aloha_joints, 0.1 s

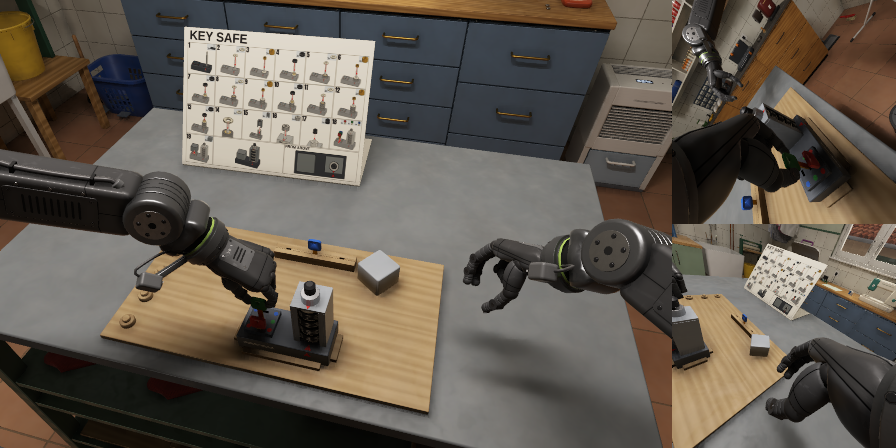R joints 114 71 -123 103 121 -40 -3, 508 -267 141, -17 37 -91, 91 42 0, 34, tips 12 16 104, 20 63 105, 5 63 105, -8 34 55, -18 33 50. L joints 100 42 -110 115 96 -36 -24, 450 38 99, 17 -1 -99, 0 100 -1, 10, tips 12 -23 104, 13 -55 105, 6 -37 53, -8 -35 48, -18 -34 43. Torso joints 724. Base. Camera 82 -174 638, 70 18 -69, 24 -97 -1
[1.737, 0.731, -1.928, 2.012, 1.669, -0.626, -0.421, 0.12, 0.012, -0.023, 0.104, 0.013, -0.055, 0.105, 0.006, -0.037, 0.053, -0.008, -0.035, 0.048, -0.018, -0.034, 0.043, 1.983, 1.244, -2.152, 1.790, 2.112, -0.704, -0.048, 0.42, 0.012, 0.016, 0.104, 0.020, 0.063, 0.105, 0.005, 0.063, 0.105, -0.008, 0.034, 0.055, -0.018, 0.033, 0.050, 0.724, 0.000, 0.000, 0.000]

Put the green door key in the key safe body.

[1.707, 0.729, -1.943, 2.006, 1.630, -0.596, -0.408, 0.00, 0.014, -0.038, 0.099, 0.015, -0.040, 0.100, 0.006, -0.037, 0.053, -0.008, -0.035, 0.048, -0.018, -0.034, 0.043, 1.983, 1.244, -2.152, 1.790, 2.112, -0.704, -0.048, 0.42, 0.012, 0.016, 0.104, 0.020, 0.063, 0.105, 0.005, 0.063, 0.105, -0.008, 0.034, 0.055, -0.018, 0.033, 0.049, 0.724, 0.000, 0.000, 0.000]
